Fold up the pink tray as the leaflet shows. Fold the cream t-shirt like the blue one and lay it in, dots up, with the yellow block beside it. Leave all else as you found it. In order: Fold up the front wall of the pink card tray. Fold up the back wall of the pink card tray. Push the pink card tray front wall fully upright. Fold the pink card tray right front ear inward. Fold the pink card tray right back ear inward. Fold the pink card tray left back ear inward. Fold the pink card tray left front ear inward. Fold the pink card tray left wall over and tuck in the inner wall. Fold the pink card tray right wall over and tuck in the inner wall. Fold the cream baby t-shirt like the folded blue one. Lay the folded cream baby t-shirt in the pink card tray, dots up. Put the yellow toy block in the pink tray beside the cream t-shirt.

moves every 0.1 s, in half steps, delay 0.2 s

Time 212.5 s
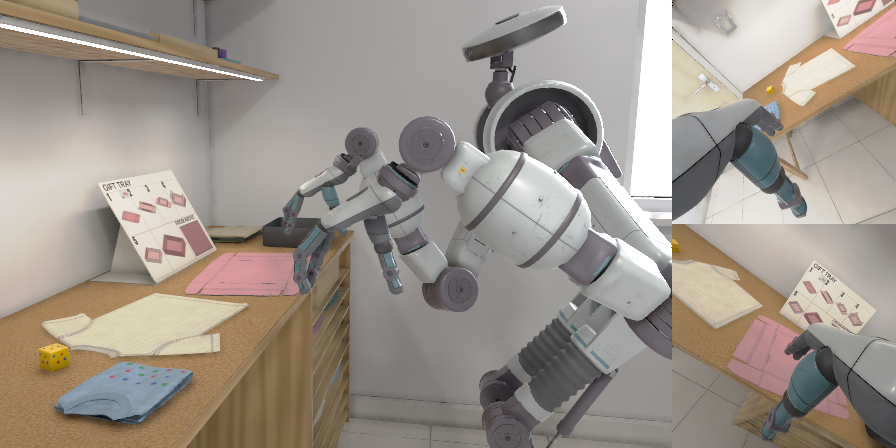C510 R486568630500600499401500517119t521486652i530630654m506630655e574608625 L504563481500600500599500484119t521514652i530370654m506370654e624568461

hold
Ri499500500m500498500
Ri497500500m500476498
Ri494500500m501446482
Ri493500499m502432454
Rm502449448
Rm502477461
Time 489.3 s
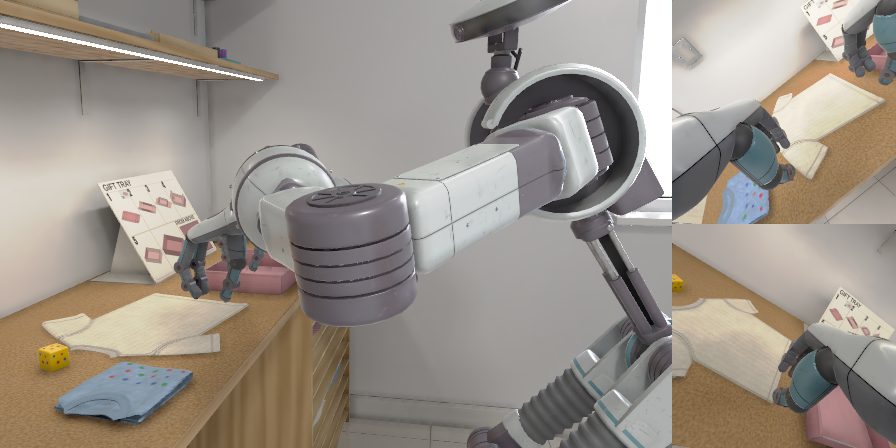C510 R447575575490599503407490534030t521533653i530583654m505583654e537596632 L442575514490600503593510465030t521467653i530417655m506416654e501530390

hold
hold
R497510503499500498500t500503500i500499500m500498500 L497512503499500498500t500498500i500503500m500503500
R491524505499500496500i500497500m500497500 L494524505499500496500m500501500
R486540509498500494500t500503500 L489540509498500494500t501489498i500508498m500504499
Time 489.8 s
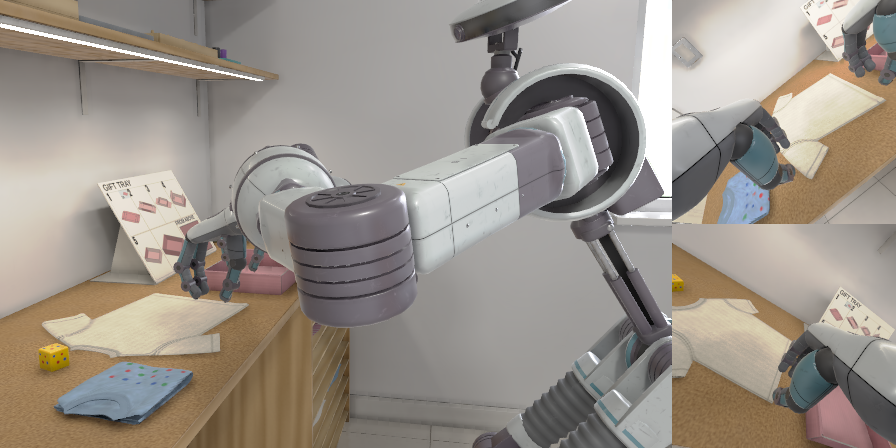C510 R446575575491599503407490534030t521533653i530583654m505583654e537596632 L441575513491600503593510465030t521467653i530417655m506416654e501530390

R482548512498500494500t500503499i499500500m501500500 L485550513498500494500t500499500i500501500m500502500
R480552514496500493500t500509498i500496499m500498500 L485556513498500494500t500498500i500503500m500501500
R480552514496502493500t499500500i500499500m500499500 L483554511498500494500t500492498i500506498m500503499e488520520
R483552511498500494500t500503500i500498500 L486554511499500493500t500503501i500499500m500499500e488516520
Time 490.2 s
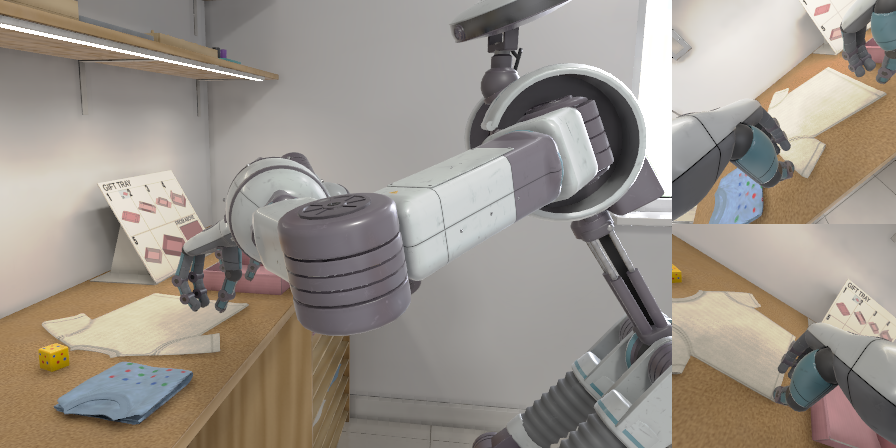C510 R444582577494600502406494534024t522536653i530581654m506581654e539598632 L440583515494600502593506465019t522461652i530423654m506419654e499533393

R486552509498500494500t500496501i500502501 L488554510498500494500t499503501m500500501
R492544506i500501501 L492544506499500496500i500494502
R497532503 L497532503
R500522500 L499522498m500501500
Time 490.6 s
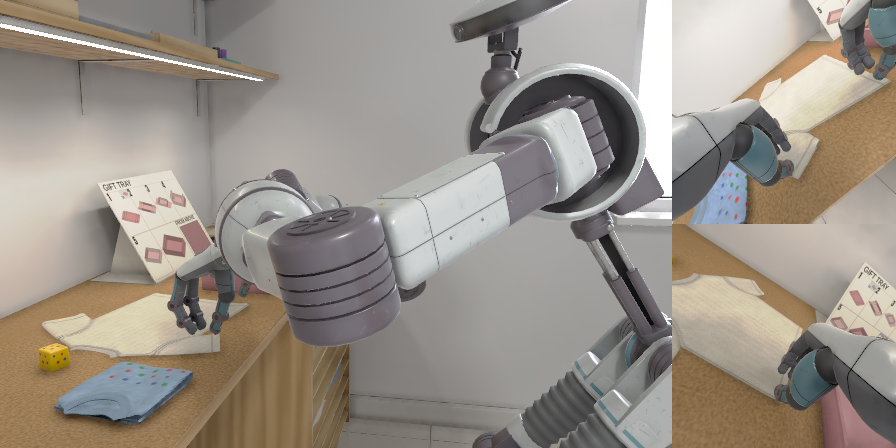C510 R440594579501600500406501535020t521539653i530580654m506580654e543600632 L437595517500600500594500465022t521463653i530422654m506419654e497539397

R502514499i500499500 L502514499
hold
R500502500 L500502500
hold
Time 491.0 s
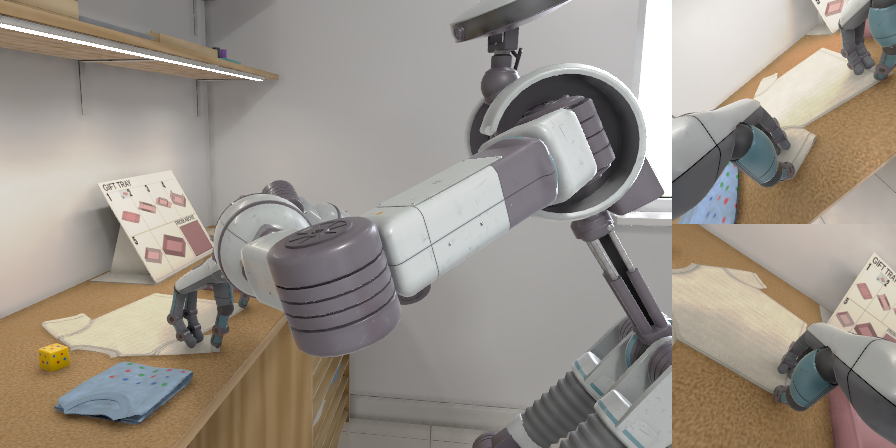C510 R440598579500600500406500535022t521537653i530580655m506580654e545602632 L436599517500600500594500465024t521464653i530420655m506420655e497540398

hold
R500504500 L500502500
R500506500 L500504500
R500508500 L500506500
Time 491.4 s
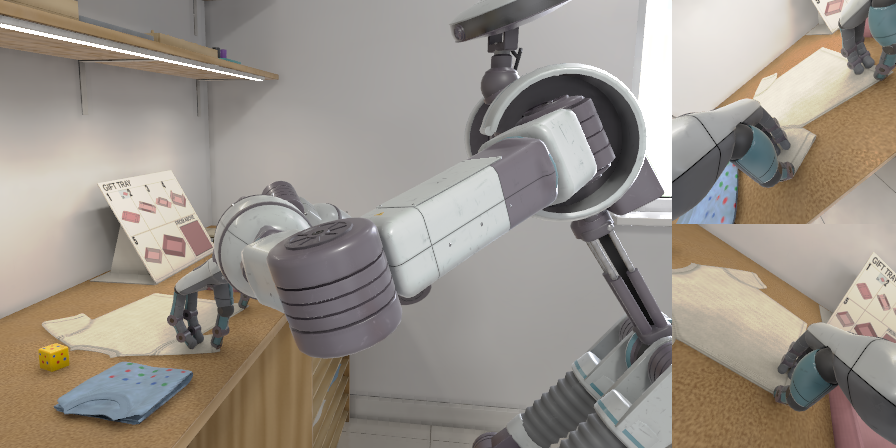C510 R440599579500600500406500535022t521537653i530580655m506580654e545602632 L436600517500600500594500465023t521464653i530420655m506420655e497540398

hold
Ri500500499 L498504501
Rm500500501
L500502500
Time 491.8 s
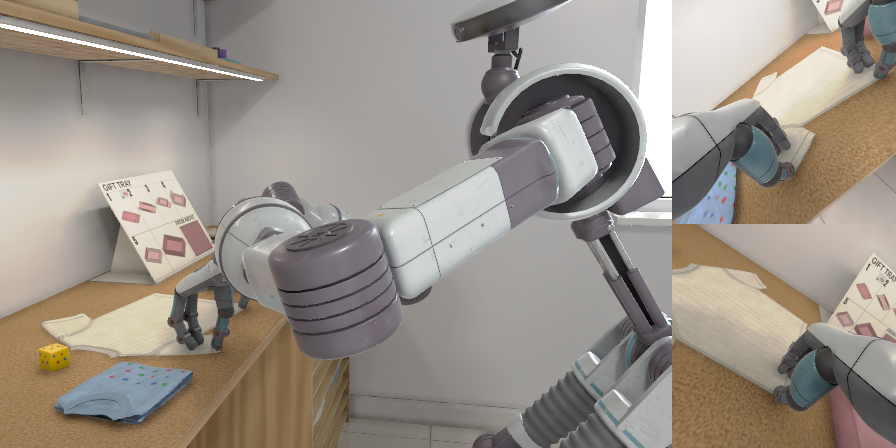C510 R440599579500600500406500535022t521537653i530580655m506579654e546602632 L436601517500600500594500465023t521464653i530420655m506420655e497541398

Ri500499500m500501501
Lt501499500
Ri500499501
Rt500499501
R502504499t500502500m500498500 L500504500t500497500i500504500m500504500
Rt500505500i500496500m500495500 Lt500495500i500506500m500505500
R500506500t500506500i500494500 Li500507500m500506500
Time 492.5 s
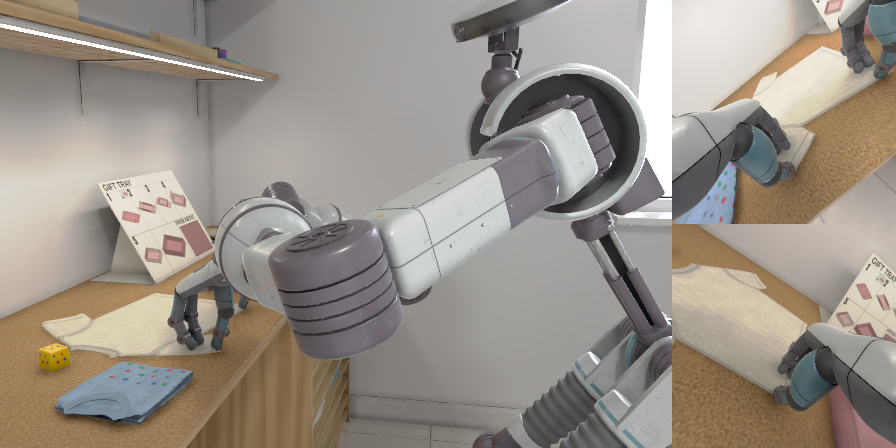C510 R440599579500600500406499535023t521536653i530580655m506579654e546602632 L437601517500600500594500465023t521463653i530420655m506421655e498541398

Rt500505500i500493500m500495500 Lt500495500i500507499m500506499
Rt500504500i500499499m500495500 L500504500t500496500i500508499m500506500
Rt500505500i500500499m500495500 Lt500496500i500508499m500505500
Rm500495500 Lt500495500m500505500
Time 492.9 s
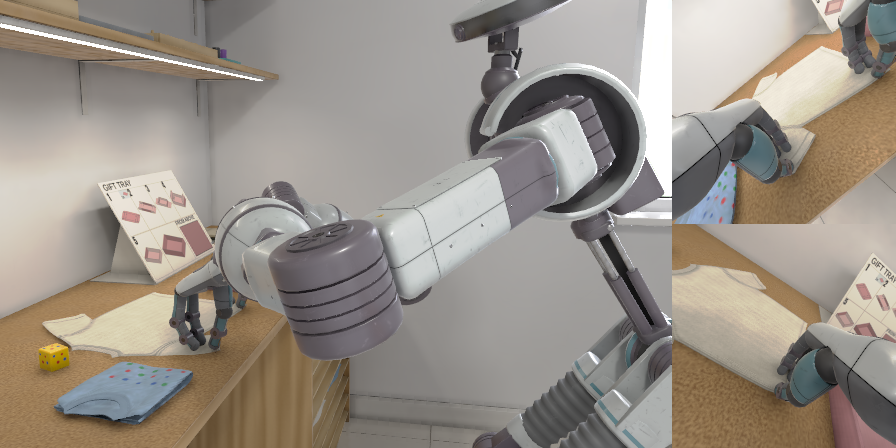C510 R440599579499600500406499535013t521542653i530577656m506574655e546602632 L436601518500600500594500465011t522458653i530426655m506427654e498541398

Rt500505500m500495500 Lt500495500i500506500m500506500
Rt500505500m500494500 Lt500495500i500506500m500506500
Rt500505500m500494500 Lt500495500i500506500m500506500
Rt500505500m500499499 Lt500495500i500506499m500506499
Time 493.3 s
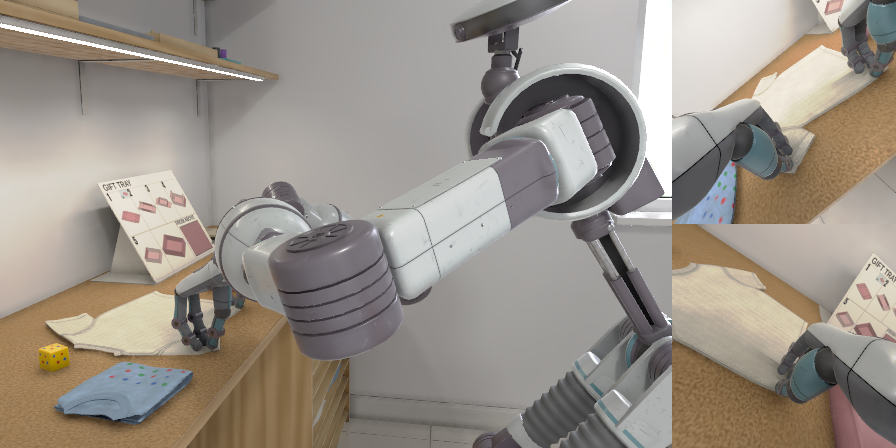C510 R440599579500600500406500535006t522547654i530578655m506569655e546602632 L436601518500600500594500465000t522454654i530433655m506433655e498541398

Rt500505500 Lt500494500
Rt500503499i500499500m500497499 Lt500495499m500502499
Rt500506498i500496499m500495499 Lt500494498i499505498m500502499
Rt500509496i500494498m501494498 Lt501490496i499508497m500503498
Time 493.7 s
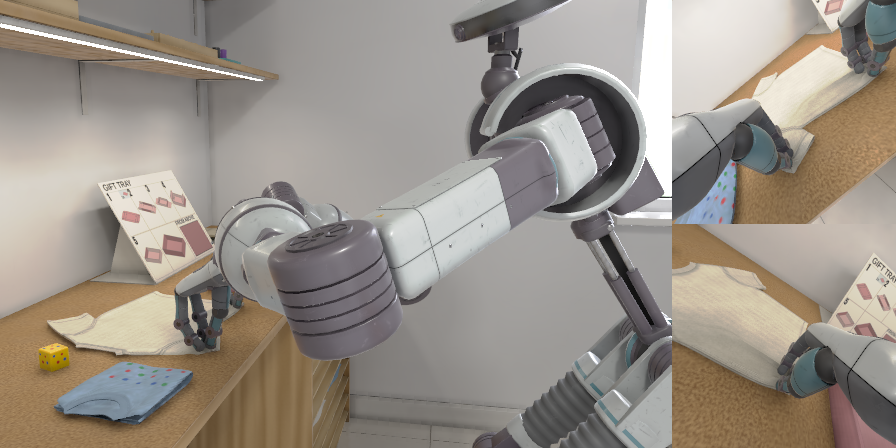C510 R440599579500600500406500535001t522551654i530578655m505569655e546602632 L436601518500600500594500465000t522450654i531437655m506438655e498541398

Rm501494498 Lt501489496i499509496m500504498
Ri500497499 Li499508497
hold
hold
hold
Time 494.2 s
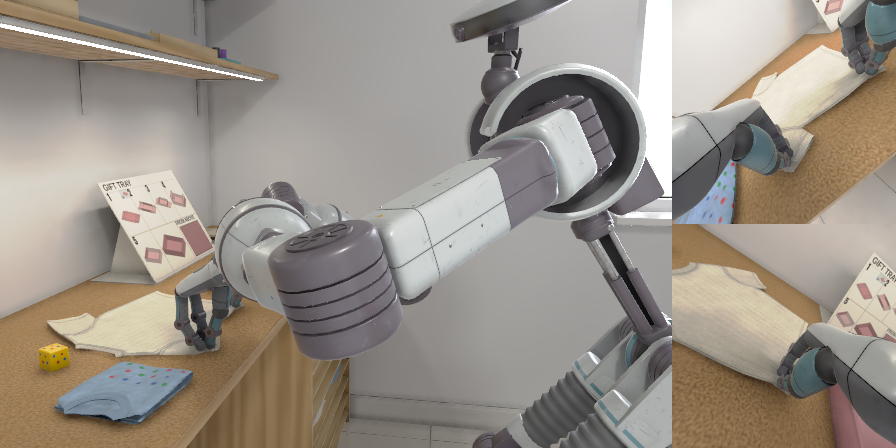C510 R440599579500600500406500535000t522556652i530573653m506566655e546602632 L437601518500600500594500465000t520449653i530437655m506441653e498541398

hold
Rt501510496i500494498m500494497 L499500498t503484495i499513496m501503499
R500500500t502518492i500489496m500492496e497496505 L496490501t504477491i499518493m501506497
R497496500499500498500t502518492 L491480502499500498500t504476490
R496492501497500497500 L488472505
R494490502 L487472506497500497500i499517493e485480510
R494490502499500498500t502514494 L487472506
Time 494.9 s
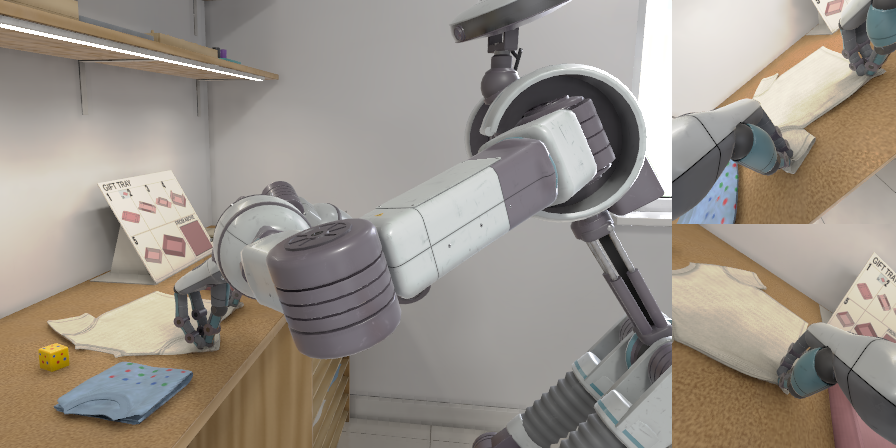C510 R440598579501600500406501535000t522560650i530572653m506561652e544601632 L435598518501600500594499465000t520448653i530438655m506441653e496540398

R494490502499500496500 L482470507499500496500
R493490504 L481470508499500496500i493511495
R493488504499500496500 L478470508t501502501i494492502m500495501
R495492504 L485480504499500498500
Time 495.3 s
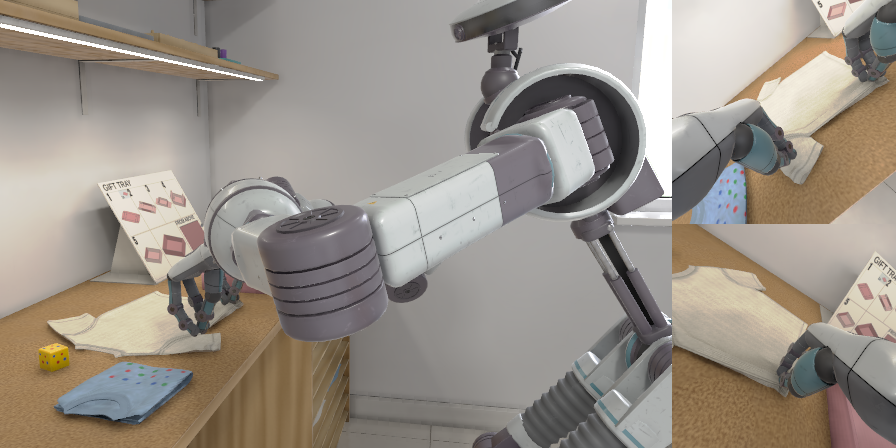C510 R439596579503600499406503535000t522561650i530573653m506560652e543600632 L433593519503600499594497465000t520446652i536444653m506440654e494537400

R498496501 Lt503503501i500495501
L501500502i501496501m500497501
Lt503502500i501495501
Li501495501
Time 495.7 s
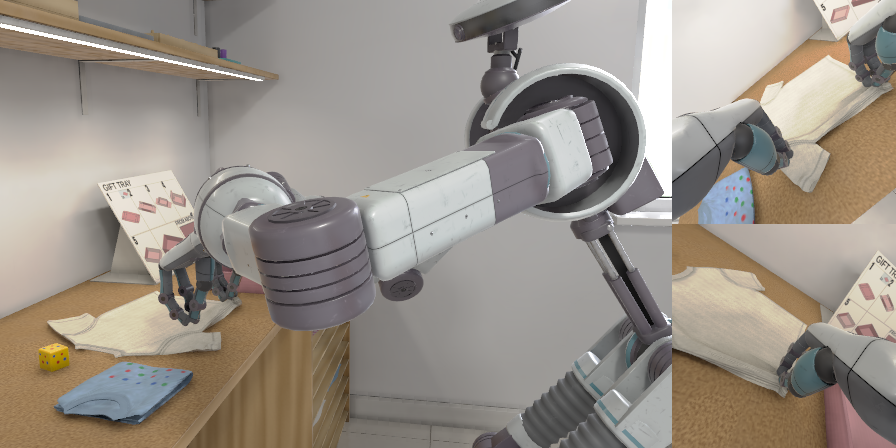C510 R438595580505600498406505535000t522561650i530573653m506560652e541599631 L430589520504600498594495465000t517448653i530439654m506436655e492535402

Lt503501500i501495501
Lt503499500i501495501m500501500
Li501495501
Lm500502499
Lt502500500
Li501494501
Li501494501
Li501494501
Li501494501
Li501494501
Li501494501
Lt502500500i501494501
Li501494501
Lt502500499i501494501
hold
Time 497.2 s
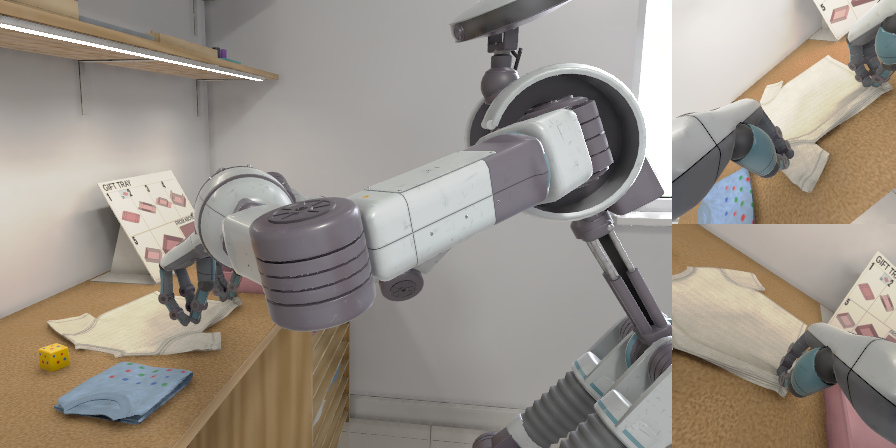C510 R438595580505600498406505535000t522561650i530573653m506560652e541599631 L430589520504600498594495465000t517449652i531440654m505435655e492535402

Lt502499499i501495500
Li502492502
L502502499500498500500t501501500i502492502m500499500
L506508498501494502500t500511501i501488501m500490500
L510514497500490503500t500520501i499481501m500484500
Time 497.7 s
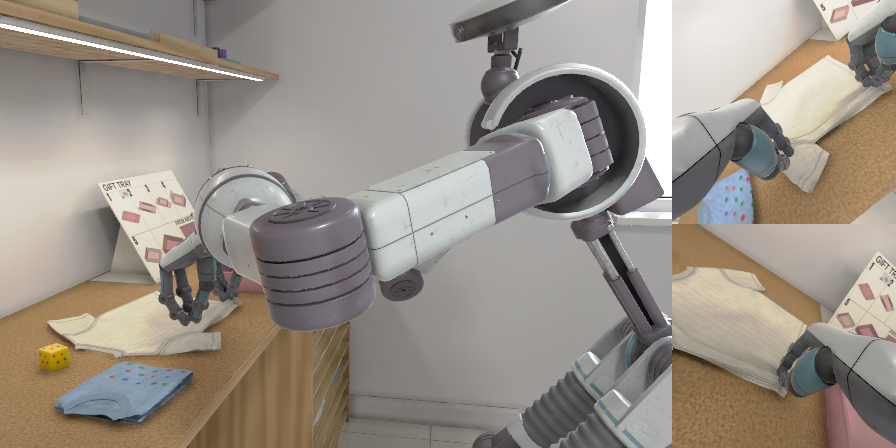C510 R438595580505600498406505535000t522561650i530573653m506560652e541599631 L430589520504600498594495465000t519449651i533434655m505436654e492535402

L515520496500484503500t501521501i499481500m500486499
L517524496501482504500t501514501i498488499m500487501
L517524496501482504500t501506500m500492500
L515524496501486504500e503510500
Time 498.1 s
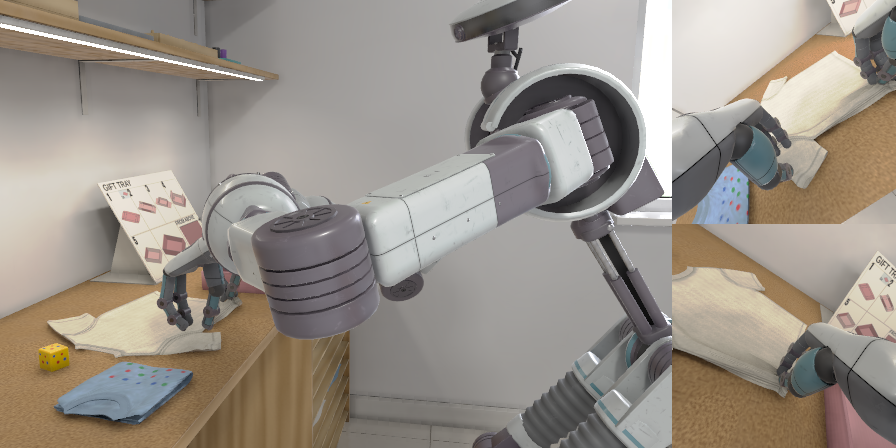C510 R438595580505600498406505535000t522561650i530573653m506560652e541599631 L432592519503600499596497474030t519468653i532415656m505421654e493537402

L510524497500490503500t501499500i499500499
L504522499501494502500
L501520502
L500512500t501499500
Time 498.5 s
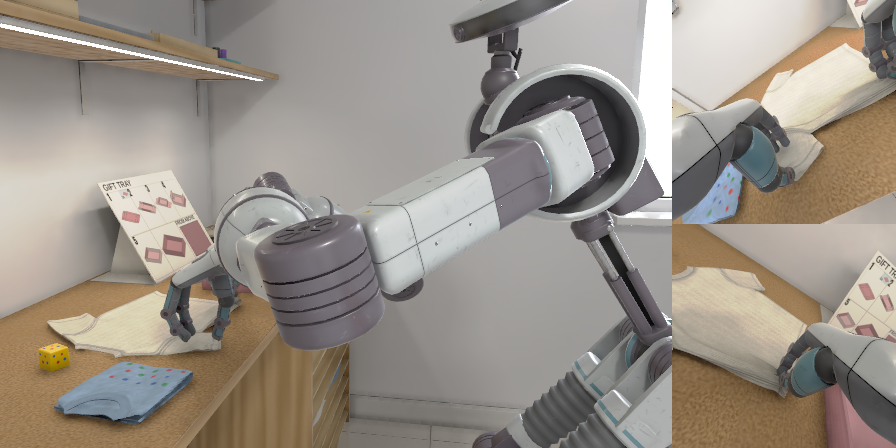C510 R438595580505600498406505535000t522561650i530573653m506560652e541599631 L435597518500600500598500483037t520471653i531414655m505414654e493540402

Li499501500
L500504500
L500508500i500501500
L500512500
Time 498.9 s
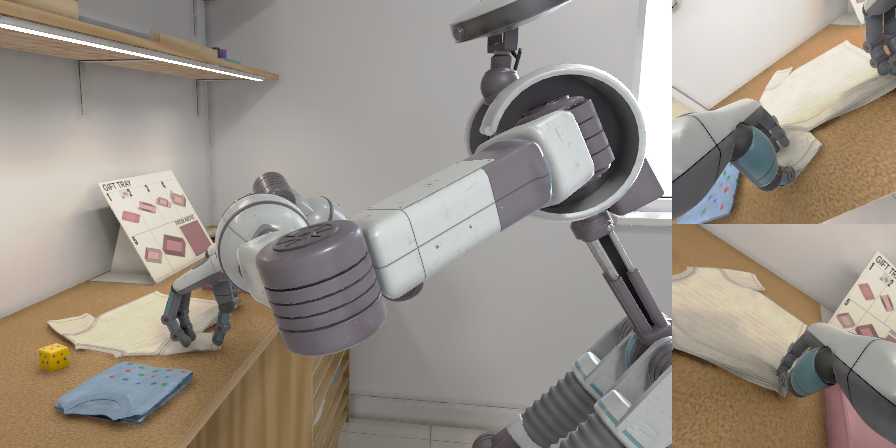C510 R438595580505600498406505535000t522561650i530573653m506560652e541599631 L435599519500600500599500483036t521470653i530414654m505414654e494542402

L500510500
L500508500t501496500i500503500m500501500
Lt501493499i500505499m500502500
hold
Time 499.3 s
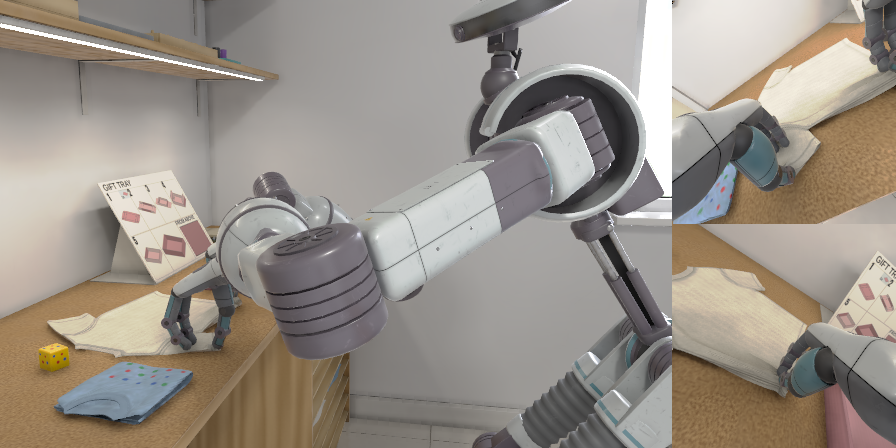C510 R438595580505600498406505535000t522561650i530573653m506560652e541599631 L435601518500600500599500483035t521470653i530415654m505415654e494543402

hold
Lt501499500i499500500
Li500499500
Lt500501501i500499501
Lt500502501
hold
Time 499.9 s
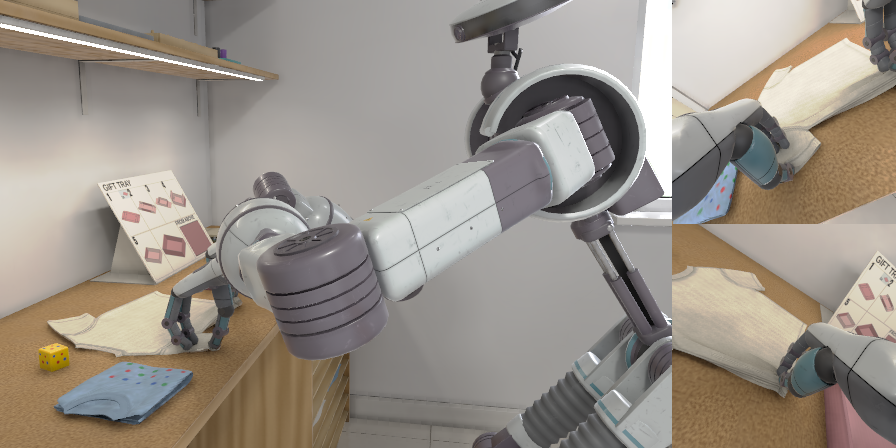C510 R438595580505600498406505535000t522561650i530573653m506560652e541599631 L435601519500600500599500483028t521465653i530418654m505416654e494543402

Lt500501500i500501500m500502500
Lt500496499i500503499m500503500
Lt501494499i500505499m500504500
Lt501494499
Lt501494499
Li500502499m500502499
Lt500497500i500502500m500503500
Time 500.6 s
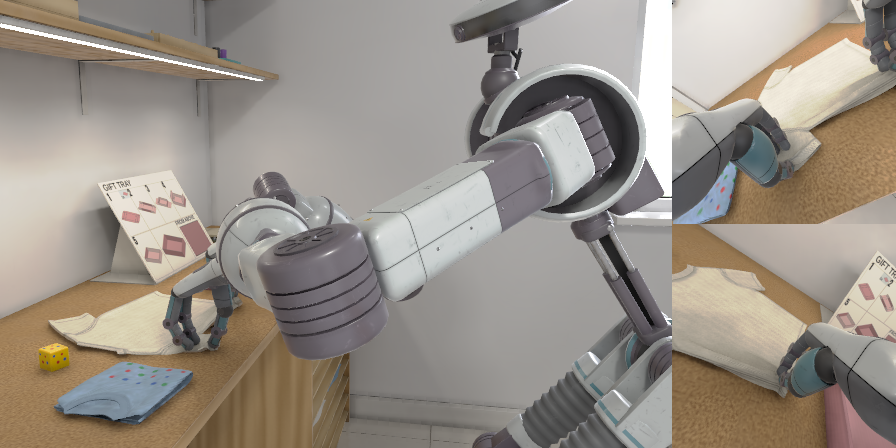C510 R438595580505600498406505535000t522561650i530573653m506560652e541599631 L435601519500600500599500483019t522460652i530423654m505419654e494543402

hold
Lt500497500i500502500
Lt500497499i500503499m501503499
Lt500496499m501504499
hold
Li500502500m500502500
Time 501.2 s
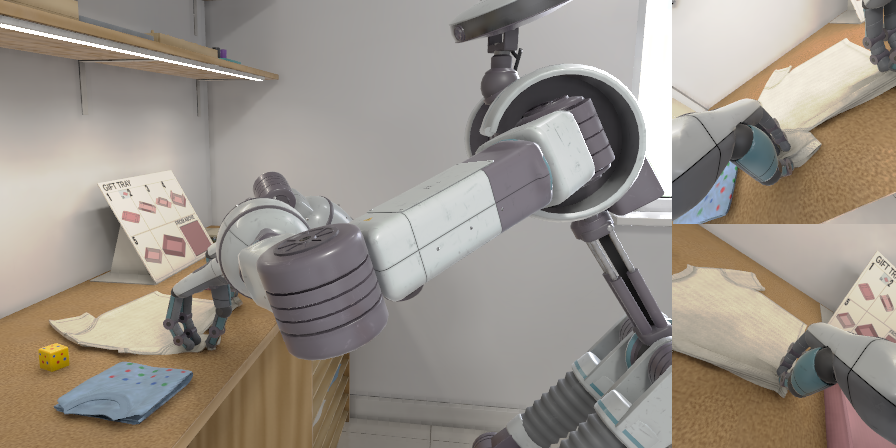C510 R438595580505600498406505535000t522561650i530573653m506560652e541599631 L435601519500600500599501483014t522457652i530425653m506421654e494543402

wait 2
Lt500496499i500503500m500502500
Lt501491497i500506498m500504499
L502502499t501490497i500507498m500505499
Lt501492498i500506498
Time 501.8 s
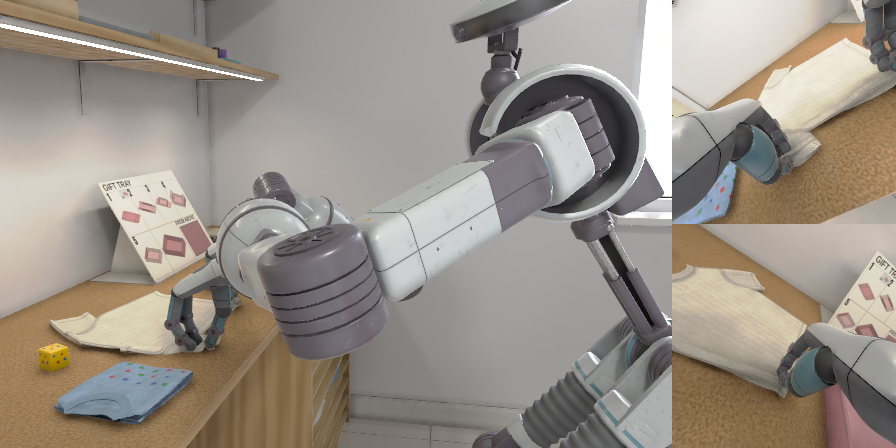C510 R438595580505600498406505535000t522561650i530573653m506559652e541599631 L435601519500600500599500483007t522454651i530428653m506424653e494543402

hold
L500500500i500506499m500502500
Lt500493498m500502500
Li499507498m500503500
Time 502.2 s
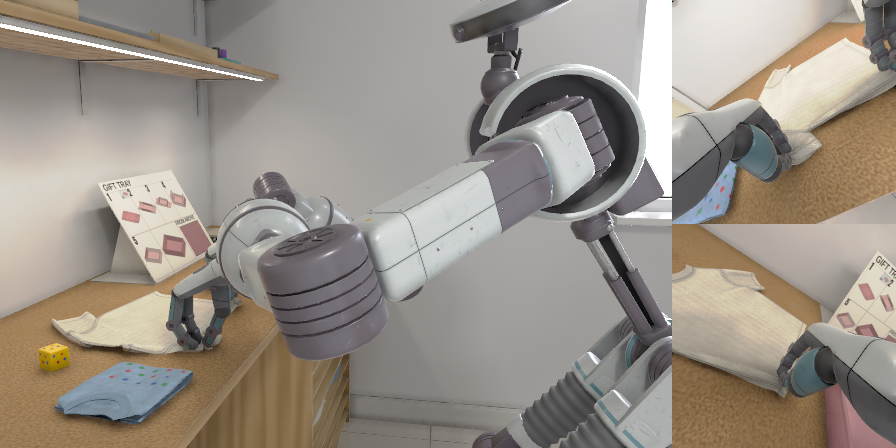C510 R438595580505600498406505535000t522561650i530573653m506559652e541599631 L435601518500600500599500483000t523449650i530430653m506429653e494543402

Lt500492498i499507498
Li499508497m500503499
Lt501491497
L498496501t501487495i500512496m500504499
L496484501499500498500t502486495
R498498501 L491476502i500513495
R496496501 L490472503499500498500t502485494i499513495m500503499
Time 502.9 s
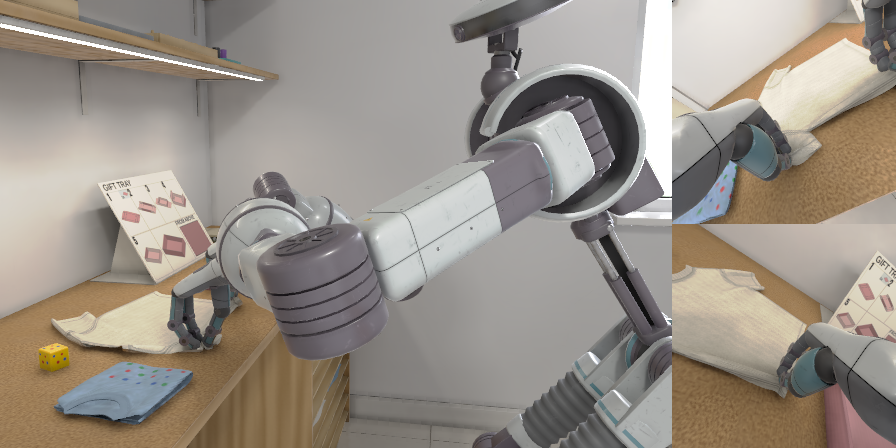C510 R438595580505600498406505535000t522561650i530573653m506559652e541599631 L435601519500600500599500483000t522449651i530430654m506433652e494542402

R496494501 L488474505499500496500i499514495
L484472506499500496500t501484494e486480509
R498496501 L481470505499500496500
R498498501 L479468507t502484494m500503499
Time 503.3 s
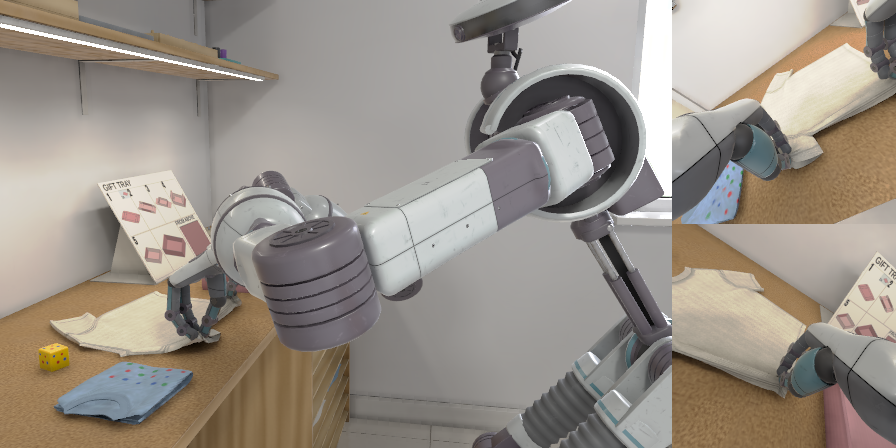C510 R437594580505600498406505535000t522561650i530573653m506559652e540599631 L433595519502600500599498483000t522449651i529430654m506434652e492539404

R498498501 L482474507500500497500i500515495
hold
Lt502483494
Lm501503499
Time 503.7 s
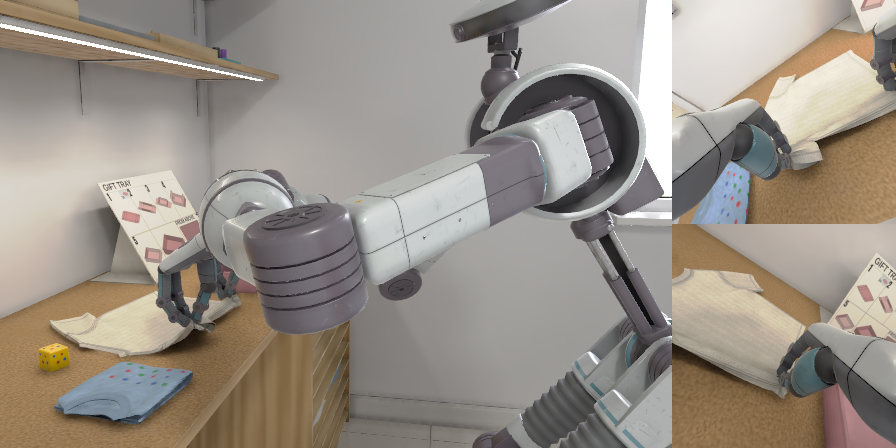C510 R437593580505600498406505535000t522561650i530573653m506559652e540598631 L429589520504600499598496483000t522449651i529430654m506434652e490537406

Lt502482493i499515494
L500500500m500504499
Li499516494
hold
Lt502482493
Lm501504498
hold
Lt502481493
R496496501 L494492502499500498500
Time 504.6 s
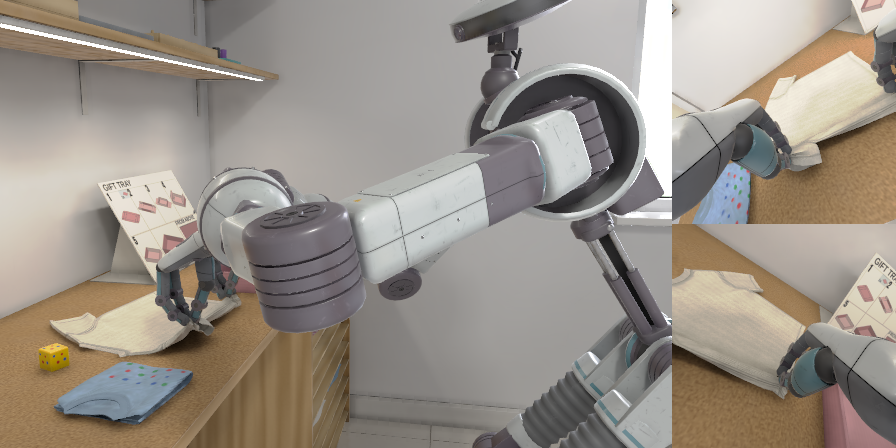C510 R437593580505600498406505535000t522561650i530573653m506559652e539598631 L429589521505600499598495483000t522449652i529431655m506435653e489537406

R490490503499500498500 L482480507
R485486507497500497500 L469470510499500496500i500517494m500505498
R481484508498500494500 L463470512499500496500i500517493
R479484509 L460470515499500496500
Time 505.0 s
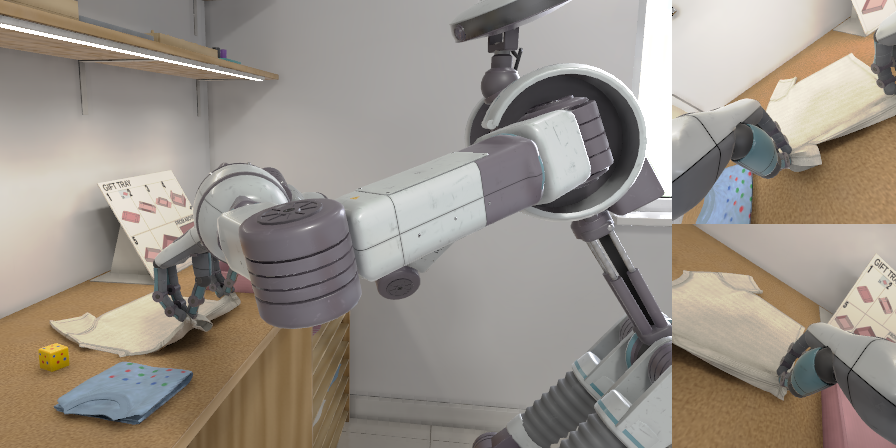C510 R435592581506600497406506535000t522561650i530573653m506559652e538597631 L426586522506600499598494483000t522448652i530431655m506434653e487536408

R478486508499500496500 L456476516499500496500t502480492m501505498e476482530
R476490509498500494500 L451480517499500496500
R474492509498500494500 L453486518498500494500i498517493
R473496512498500494500 L450492518499498493500
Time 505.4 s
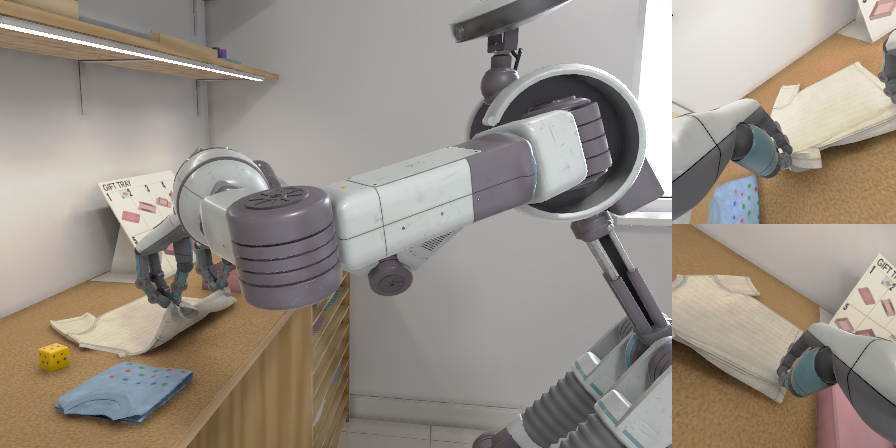C510 R432589582509600497407510534000t522561650i530573653m506559652e534595630 L418581524510600498598490483000t522448652i531431655m506435653e484533412

R473500512 L450500518
R475504510497502497500 L451508517499500496500
R476506509498502494500 L453512518499500496500e482496535
R476506509 L456516518499500496500
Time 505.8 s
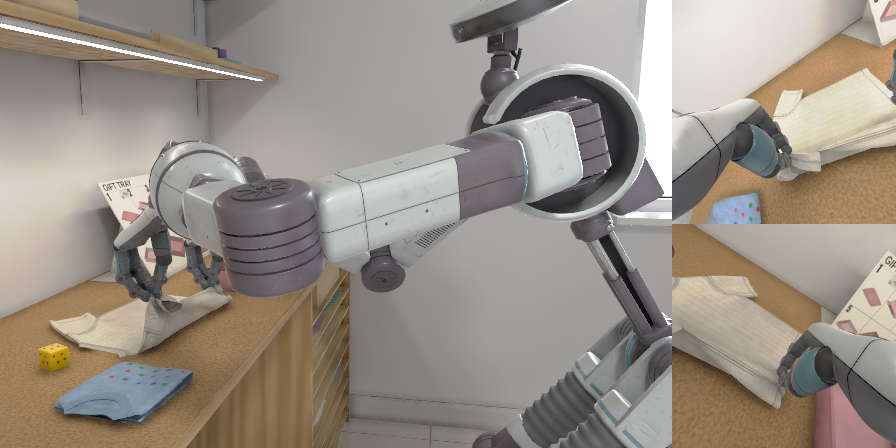C510 R426589584513599495407514534000t522561650i530573653m506559651e529592629 L408580528514599498598486484000t521448652i529431655m506435653e479532420

R479510509499500496500 L459522516499500496500
R482514507497500497500 L463528512
R482514507497500497500 L465528511500500497500
R487514506497500497500 L471528508500500497500
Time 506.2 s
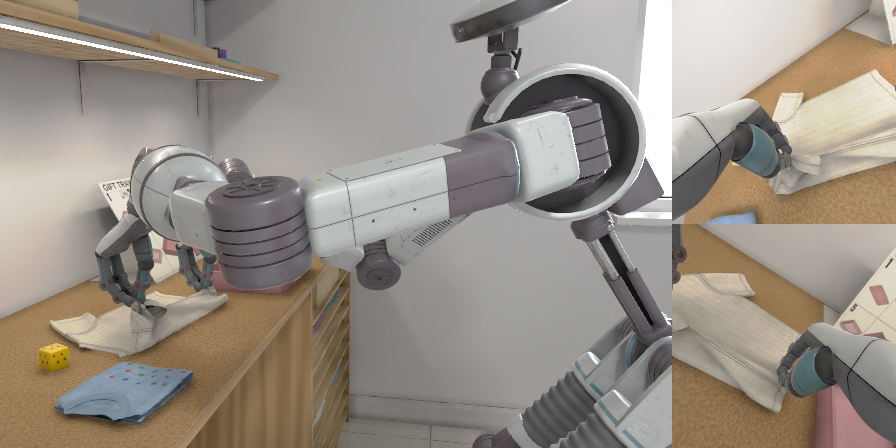C510 R421591586517598493408519535000t522561650i530573653m506559651e526590627 L398585531519598497597481484000t521448652i529431655m506435653e474533430

R487514506499500496500 L475528508500500497500
R491510505 L484524506499500498500
L493512504
hold
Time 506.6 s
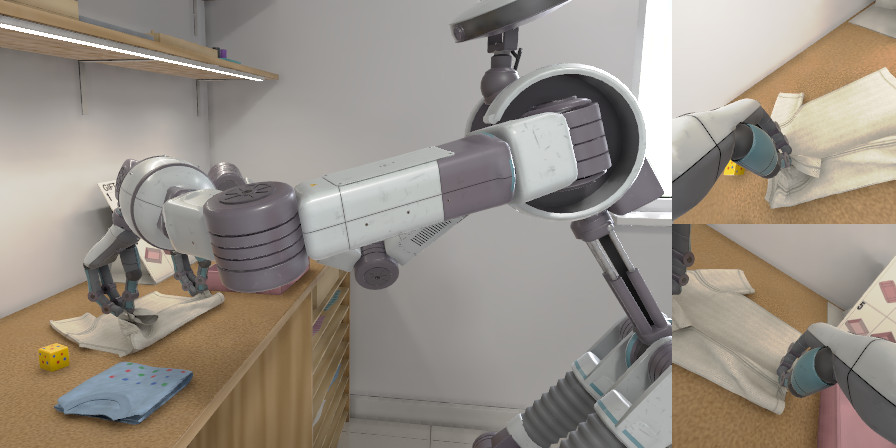C510 R419593587520598492409522534000t522561650i530573653m506559651e524589626 L393590533522598497596478484000t521448652i529431655m506435653e473535435

L500498500
R500500500
hold
hold
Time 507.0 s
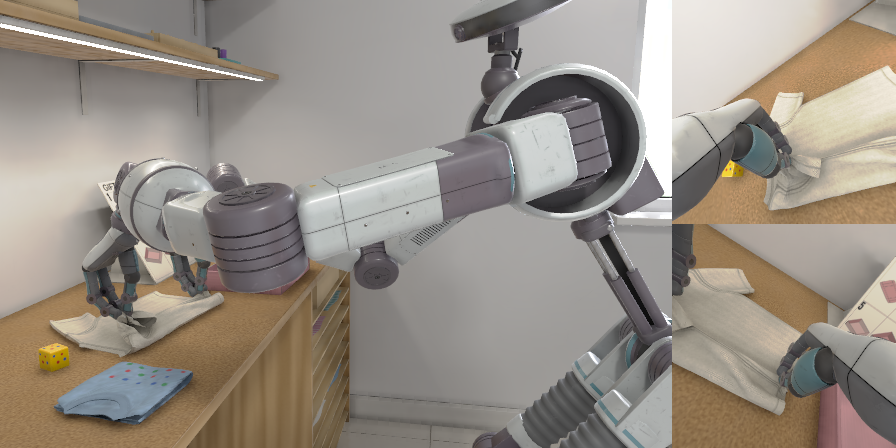C510 R419593587520598493408521534000t522561650i530573653m506559651e525589627 L393591533521598496596479484000t521448652i529431655m506435653e473535435

R500502500 L500504500
R502504499499500498500 L500508500
R502508499 L502514499500500497500
R502510499499500498500 L502520499
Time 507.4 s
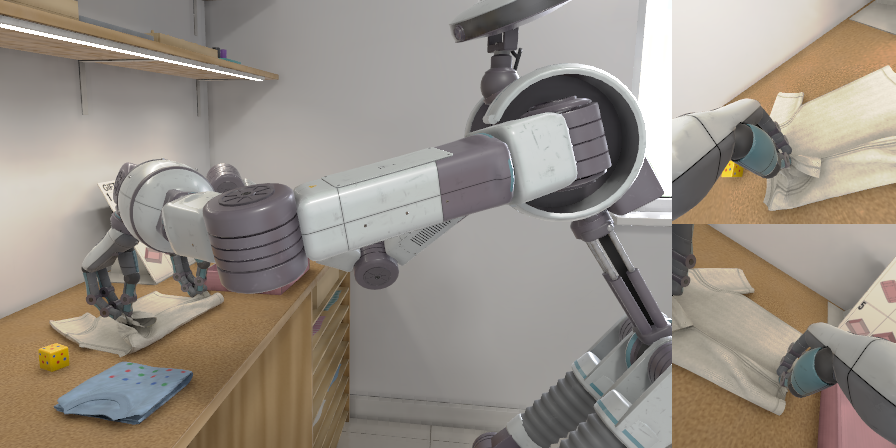C510 R419594587520598492409522534000t522561650i530573653m506559651e525590626 L393592533521598496596479484000t521448652i529431655m506435653e473536436

R503512500500500497500 L500522500499500496500
R503510500499500496500 L501522502e499502506
R500508500 L501518502
R500506500499500498500 L502514499499500498500
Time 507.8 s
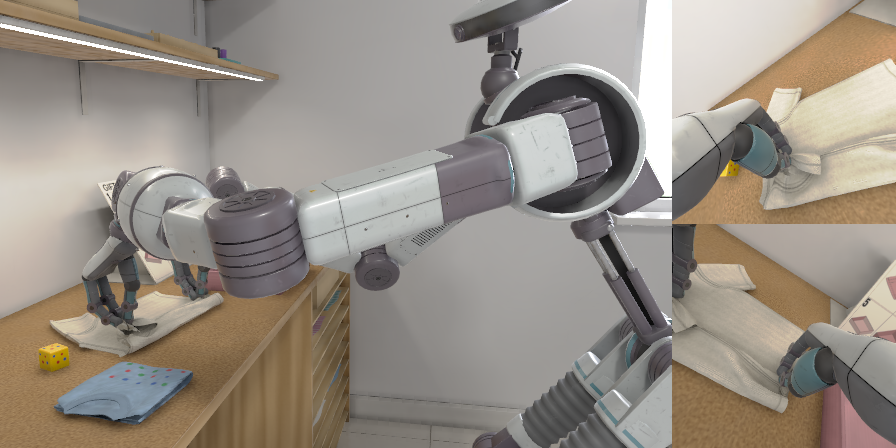C510 R419596587522597492409523534000t522561650i530573653m506559651e525590626 L393595533524597496596476484000t521448652i529431655m506435653e473537436

R502506499
hold
hold
hold
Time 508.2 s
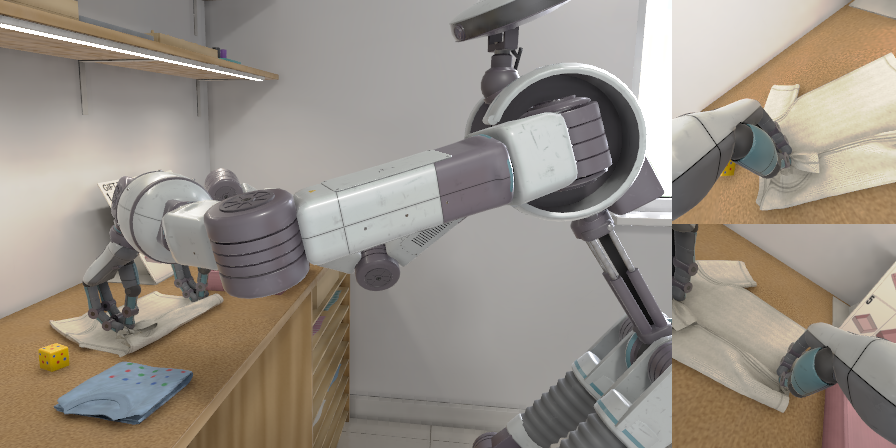C510 R419597587523597491409525534000t522561650i530573653m506559651e525590626 L393598533524597495595475484000t521448652i529431655m506435653e473537437

hold
Rt502508496i499491497m500501500 Lt502485494i500513494m500503498
Rt500493501i499499500m500511502 Lt501499498i500502498m500494500
Rt500479503i499508501m499522504 Lt500514501i500489499m499485501
Rt499473503i500510501m499519503 Lt500519502i500486500m500484502
Ri500509501m500515501 Lt500520502i500485500m500487501
Lt500510501i500493501
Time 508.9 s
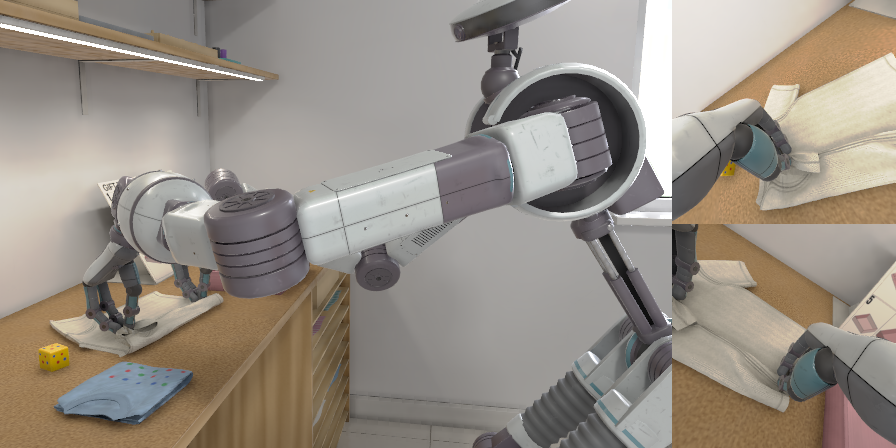C510 R419597587523597491409525534012t522545652i530579654m505577655e525590626 L393598533524597495596475484015t522458652i530423654m506423654e473537437

Rm501504500 Lt500503500m500498500
hold
Li500501500
Ri500502500
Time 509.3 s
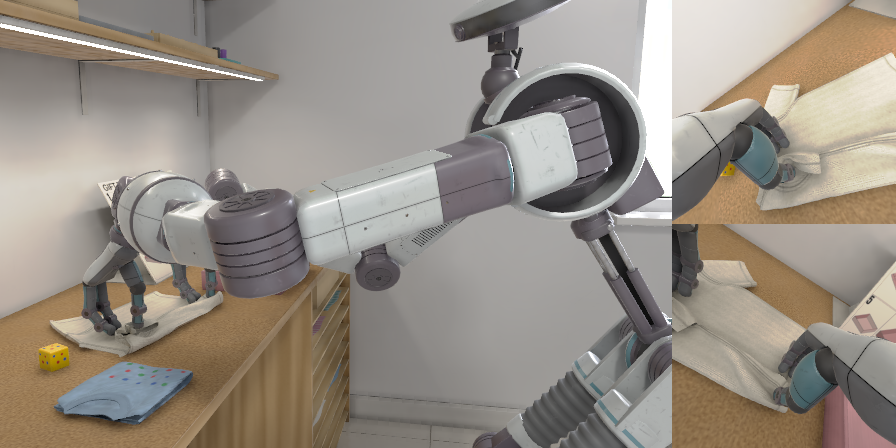C510 R419597587523597491409525534028t521534653i530582654m506583654e525590626 L393598533524597495596475484031t522468653i530416655m506417654e473537437

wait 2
Ri500501501
R500498500
R500490500 L500502500501500504500
R498484501501500502500 L503502500503500510500
R497478500502500506500 L506502501504500517500
R496478501502500506500i500496499m500499500 L508500501505500522500
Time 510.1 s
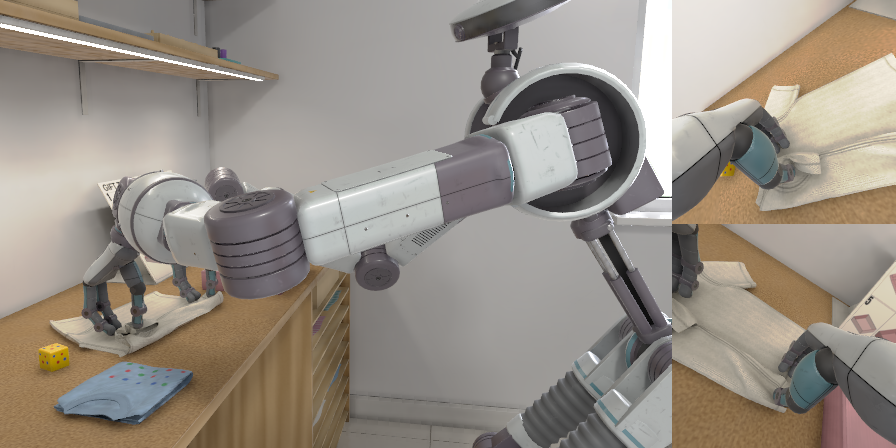C510 R419596587523597491409524534030t521533653i530584655m506583654e525590626 L393598533522597496596477484030t522467653i530417655m506417655e473537437

R490480503502500506500i500497499m499500500 L508500501505500525500
R485484507502500506500t501505499i500494498m500498499 L506502501505500525500
R481490508502500506500t500500501i500499500m500499500e493490511 L507504502505500525500e514510470
R478496511502500506500t500499500i500501500m501500500 L506504501505500525500
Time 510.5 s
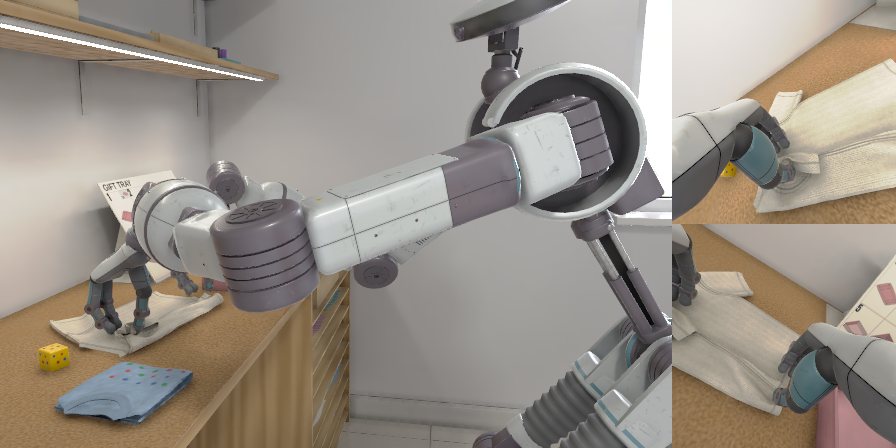C510 R418591587519598493408520534028t521533653i530581654m506583654e524589626 L394598533506600499598494483030t522467653i530417655m506417655e476540431

R473498512502500506500t500507499i500497500m500498500 L506500501504500520500
R470498511502500506500t500501500i500500501m500499500 L503502500504500515500
R470500511502500506500t500503500i500499500 L493502504502500509500
R470504511502500506500t501508498i500495498m500497499 L485502507501500504500
